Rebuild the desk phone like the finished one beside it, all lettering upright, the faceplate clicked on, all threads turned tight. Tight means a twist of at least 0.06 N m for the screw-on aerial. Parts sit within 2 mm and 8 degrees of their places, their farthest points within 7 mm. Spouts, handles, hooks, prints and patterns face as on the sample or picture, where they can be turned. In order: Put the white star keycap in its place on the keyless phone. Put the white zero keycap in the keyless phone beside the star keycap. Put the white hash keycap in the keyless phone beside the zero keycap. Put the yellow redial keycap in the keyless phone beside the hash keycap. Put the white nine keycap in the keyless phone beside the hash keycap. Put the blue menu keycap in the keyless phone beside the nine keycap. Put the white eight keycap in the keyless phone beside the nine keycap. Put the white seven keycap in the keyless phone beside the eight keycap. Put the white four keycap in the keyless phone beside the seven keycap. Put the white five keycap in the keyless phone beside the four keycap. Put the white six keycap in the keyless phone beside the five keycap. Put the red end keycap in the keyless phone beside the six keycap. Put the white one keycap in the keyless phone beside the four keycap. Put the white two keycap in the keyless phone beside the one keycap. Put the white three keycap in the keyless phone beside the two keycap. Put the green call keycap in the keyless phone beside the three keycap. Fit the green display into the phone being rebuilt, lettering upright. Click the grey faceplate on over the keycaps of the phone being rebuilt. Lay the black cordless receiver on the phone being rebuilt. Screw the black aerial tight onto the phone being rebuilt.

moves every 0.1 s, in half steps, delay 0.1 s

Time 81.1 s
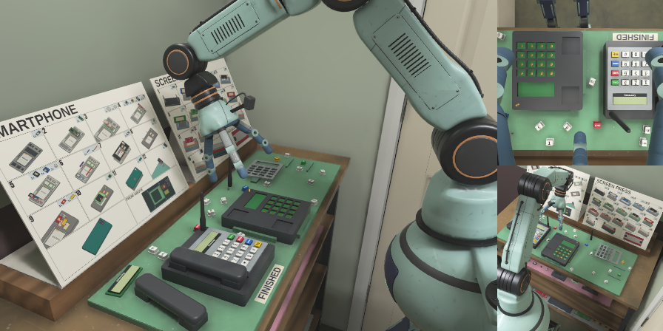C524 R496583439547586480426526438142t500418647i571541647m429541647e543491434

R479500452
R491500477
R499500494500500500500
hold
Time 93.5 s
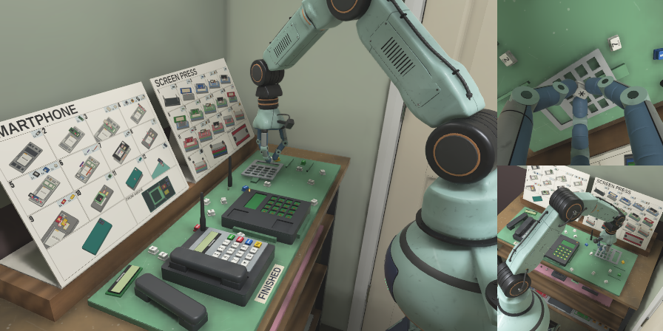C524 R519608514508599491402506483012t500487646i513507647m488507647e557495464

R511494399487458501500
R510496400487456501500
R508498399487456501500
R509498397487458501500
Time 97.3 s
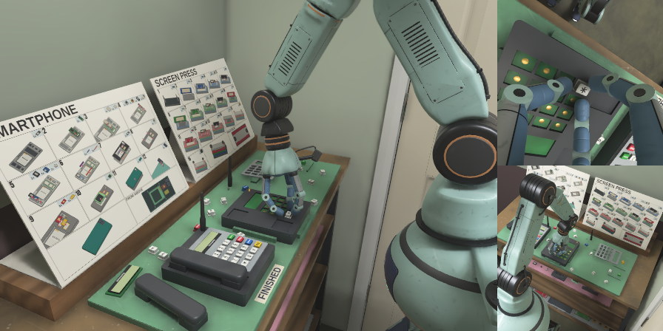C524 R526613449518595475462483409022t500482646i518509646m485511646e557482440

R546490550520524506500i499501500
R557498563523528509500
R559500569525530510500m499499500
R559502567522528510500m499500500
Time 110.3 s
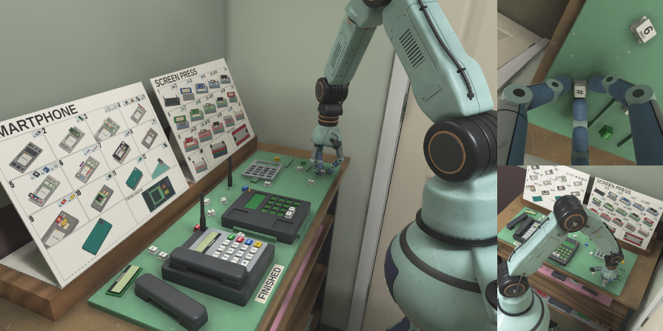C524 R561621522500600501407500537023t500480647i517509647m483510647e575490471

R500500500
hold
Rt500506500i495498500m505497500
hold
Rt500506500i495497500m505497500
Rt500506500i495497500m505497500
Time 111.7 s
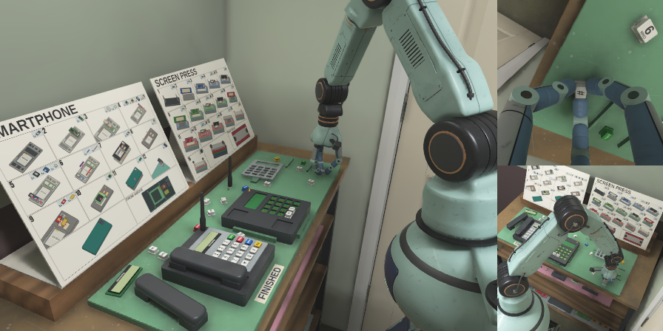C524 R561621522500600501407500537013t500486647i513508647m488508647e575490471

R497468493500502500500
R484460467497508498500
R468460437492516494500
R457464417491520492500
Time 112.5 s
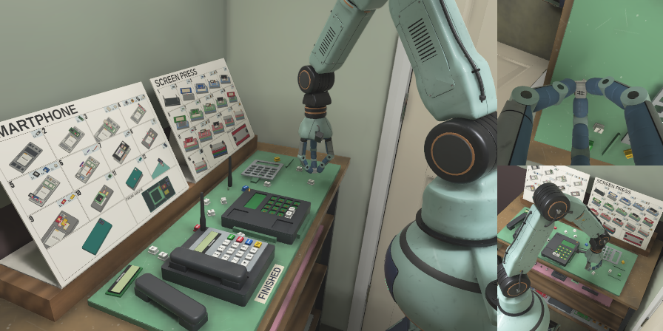C524 R549608496508599492418511556013t500486647i513508647m488508647e572481454

R452492404488524489500
R451496401489524488500
R453500402491524489500
R452504404491524489500
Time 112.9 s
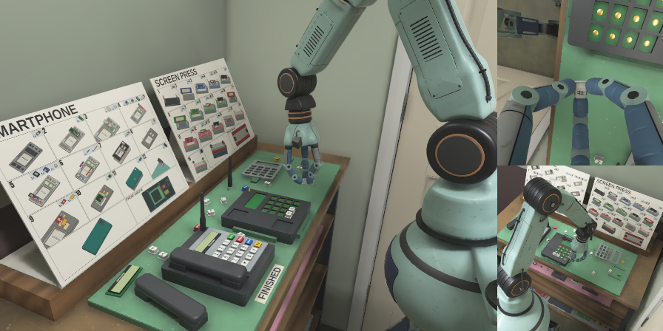C524 R539607475514597483431522569013t500486647i513508647m488508647e567479446

R454510411491522489500t500502499m503497498
R470520441493514493500
R486528474495508497500
R495520494
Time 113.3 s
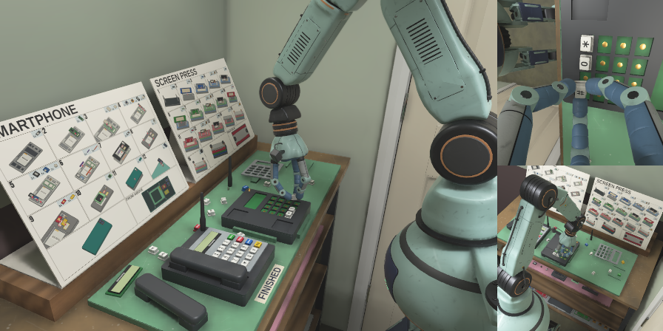C524 R531610459518595476442530576013t500486647i513508647m488507647e561481442

hold
R500500500
hold
R500502500
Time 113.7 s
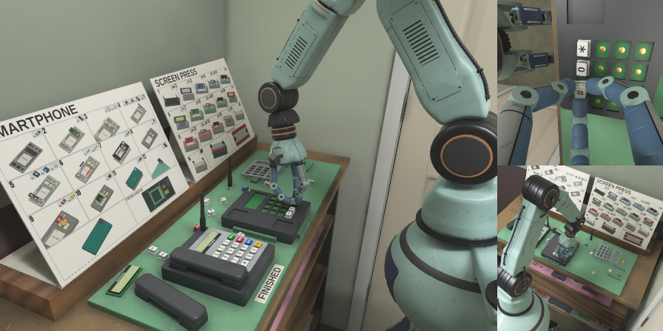C524 R530611458518595475443531577013t500486647i513508647m488507647e560482443

R500506500497498501500
R503510499496496499500
R503512499496496499500i497497498m503499499
R500510500
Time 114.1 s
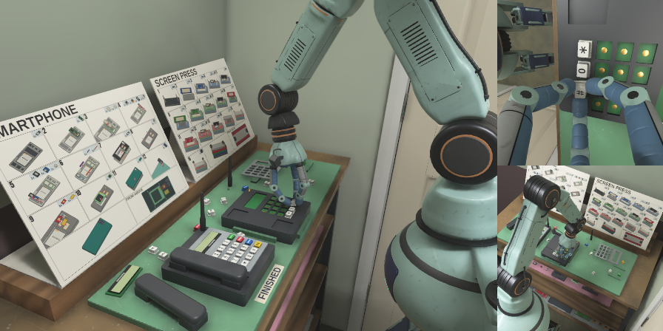C524 R531613458519595474442532575013t500486647i513508647m488507647e559483444

R498506503
R498502506
R498502506
R498502503
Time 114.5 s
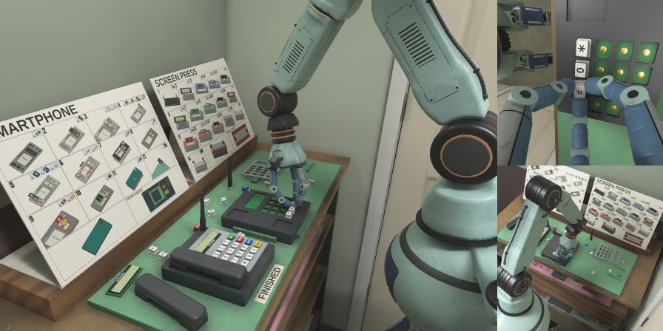C524 R531614459519594473442533574012t500485647i513506646m489506646e558484445

hold
hold
Rt500502499i497499499m501501500
Rt500501500i499500500m501500500
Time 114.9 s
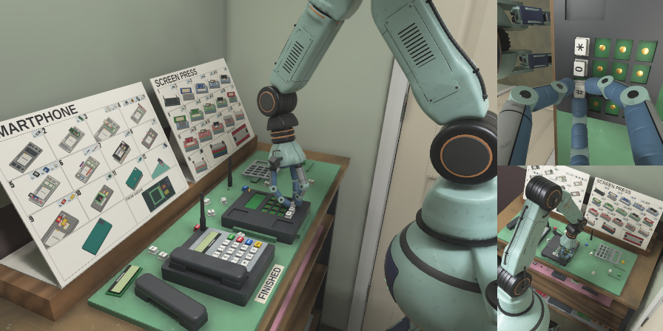C524 R530614459519594473442533574012t500485647i513507646m488506646e557484446

Rt500499500i501500500m499501500
Rt500497500i503501500m497502500
R500502500t500495500i504502500m495503500
hold
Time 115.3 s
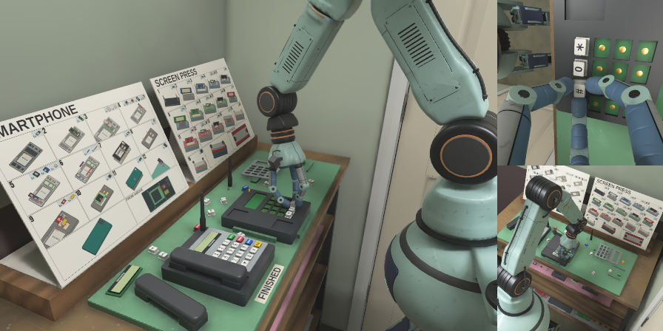C524 R530614459519594473442533574016t500483647i515507647m487506646e557484446

Rt500498500m497502501
hold
Ri501501500m499501500
hold
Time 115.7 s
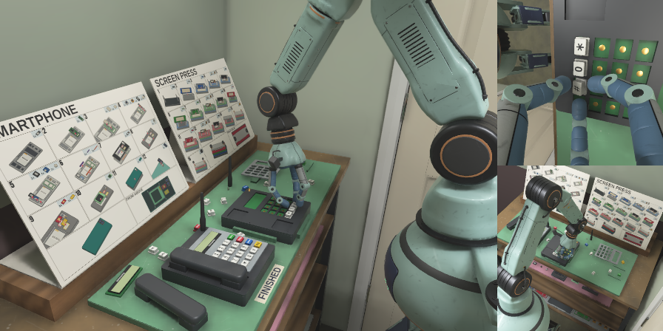C524 R530614459519594473442533574022t500480647i517508646m483509647e557484446

Ri501502500
Ri501501500
hold
R499498502
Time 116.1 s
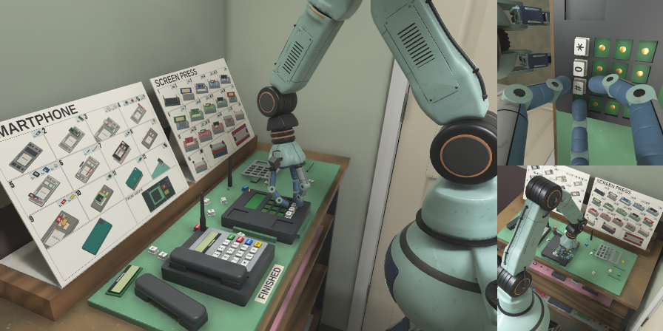C524 R530614459519594473442533574023t500480647i517509646m483509646e557484446

R500484507
R500474522502498501500
R498478559505496506500m500501500
R497490597509494508500i499500500
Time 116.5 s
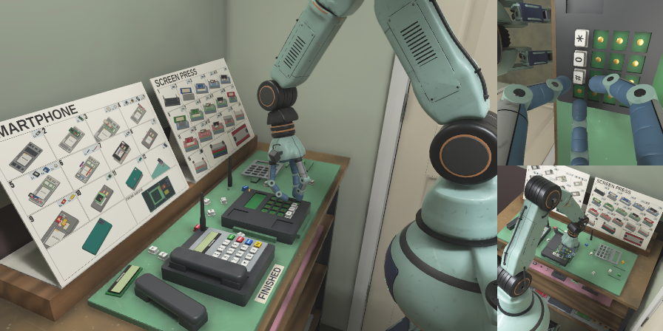C524 R530610463518595474440531574024t500480647i518510646m483509646e559483445

R498498617509492508500
R496502623510490510500
R496502623512490511500
R497502621512490511500t500500499
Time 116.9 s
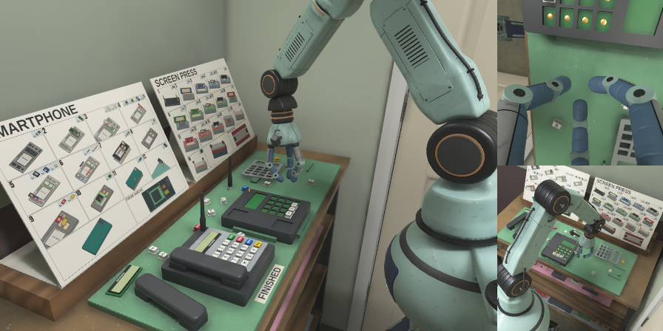C524 R529610489512598482434522572023t500480647i517510646m483510646e560486454

R497502621512492508500
R496502623512492508500
R496502623513490509500
R497502621513490509500
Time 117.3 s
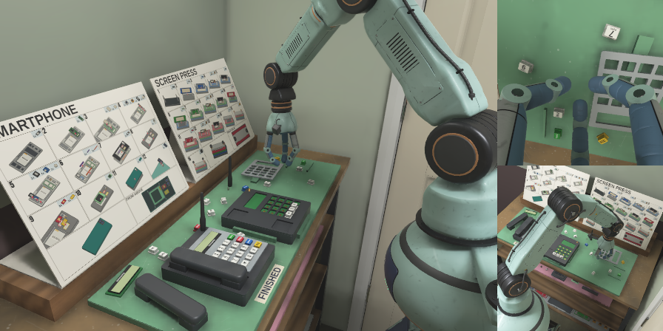C524 R528610516507599490428512569023t500480646i517510646m483510646e561492465

R497502619513490509500
R496502613512492508500
R495502589510494507500
R497502558507496505500
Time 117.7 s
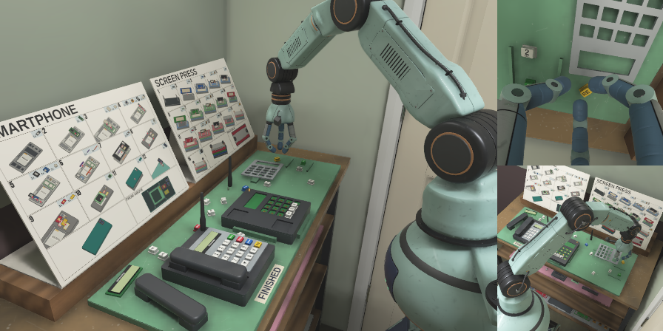C524 R528610541501600498424502564023t500480646i517510646m483510646e562502476

R498500528505496503500
hold
R500500500
hold
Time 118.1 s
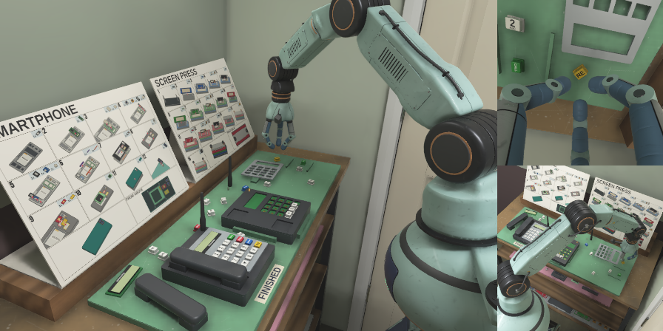C524 R527610547500600501422499563023t500480646i517510646m483510646e562505479

R500502500
R500514500
R498526499
R498534499
R498540499
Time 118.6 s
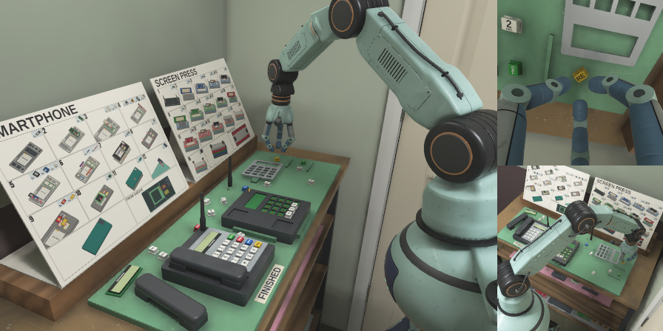C524 R527613547500600501422499563023t500480646i517510646m483510646e562506480

R499536497
R500524500
R500512500
hold
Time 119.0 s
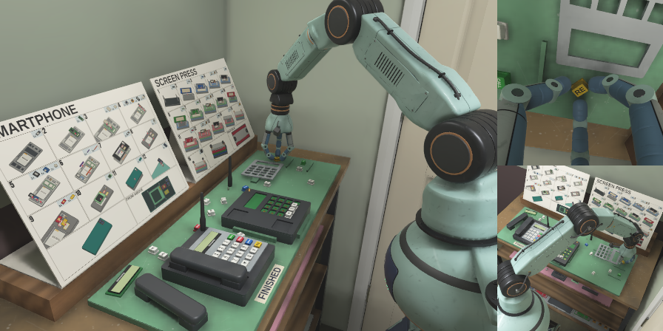C524 R527620546500600501422499563023t500480646i517510646m483510646e560510482

R500500500
hold
Rt500504500i496498500m504498500
hold
Rt500504500
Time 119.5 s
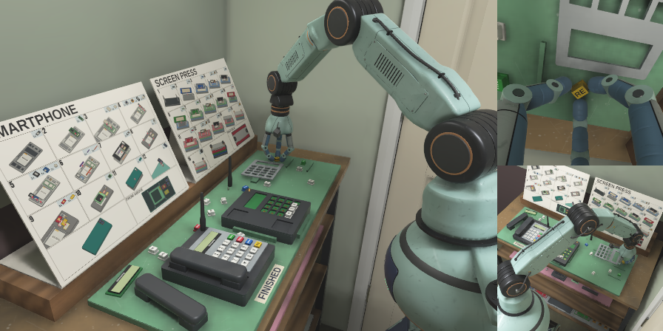C524 R527621546499600501422499563020t500482646i515509646m485509646e560510482

Rt500504500i496498500m504498500
Rt500504500i496498500m504498500
Rt500499500i498499500m502499500
Rt500501499i498498498m502498498
